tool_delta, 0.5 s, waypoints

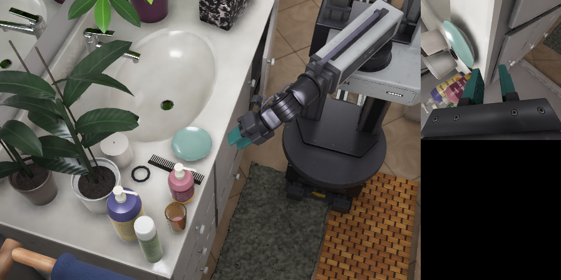R 49 1226 780, -73 67 -14, 67 74 9, 28. Base. Camera 1257, -2 84 54, 100 2 0

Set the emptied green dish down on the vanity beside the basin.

done
